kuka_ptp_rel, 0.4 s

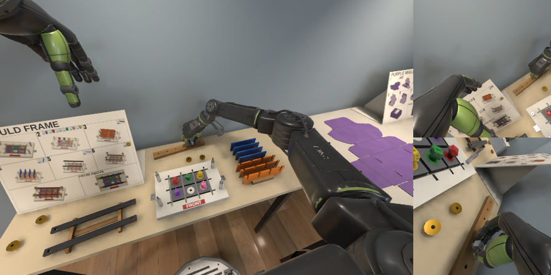R joints 82 26 -93 57 120 -53 -84, 623 -105 39, 29 2 -96, -9 100 -1, 12, tips 16 32 125, 23 61 126, 6 59 126, -10 40 66, -22 39 60. L joints 125 36 -77 100 90 -102 64, 443 128 424, 0 0 -100, -100 0 0, 96, tips 15 12 123, 21 -106 124, 4 -106 125, -13 -107 122, -28 -104 102. Torso joints 351. Base. Camera 103 -24 545, 70 -22 -68, -29 -96 0

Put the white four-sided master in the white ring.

R: GRIP(0.0)
R: SET_thumb({thumb_x 0.0, thumb_y 6.9, thumb_z -3.3})
R: SET_index({index_x -0.7, index_y -2.5, index_z -1.4})
R: SET_middle({middle_x 0.1, middle_y -2.5, middle_z -2.8})
R: SET_ring({ring_x 0.0, ring_y 0.1, ring_z -2.0})
R: SET_little({little_x 0.4, little_y -0.1, little_z -1.3})
